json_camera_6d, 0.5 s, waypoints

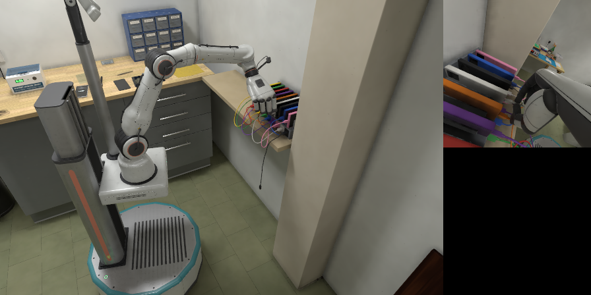R 224 -165 1417, 19 75 64, 38 54 -75, 0, tips 24 56 155, 26 77 158, 9 62 105, -14 57 94, -30 56 84. Base. Camera 1728, -1 -79 -61
{"arm": {"position": [0.224, -0.165, 1.417], "rotation": [0.904, -0.384, 0.188, 0.384, 0.540, -0.749], "gripper": 0.000, "thumb": [0.024, 0.056, 0.155], "index": [0.026, 0.077, 0.158], "middle": [0.009, 0.062, 0.105], "ring": [-0.014, 0.057, 0.094], "little": [-0.030, 0.056, 0.084]}, "base": [0.000, 0.000, 0.000]}

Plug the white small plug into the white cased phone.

{"arm": {"position": [0.224, -0.165, 1.417], "rotation": [0.904, -0.384, 0.188, 0.384, 0.540, -0.749], "gripper": 0.000, "thumb": [0.025, 0.062, 0.152], "index": [0.027, 0.070, 0.155], "middle": [0.009, 0.062, 0.100], "ring": [-0.014, 0.057, 0.090], "little": [-0.029, 0.056, 0.080]}, "base": [0.000, 0.000, 0.000]}
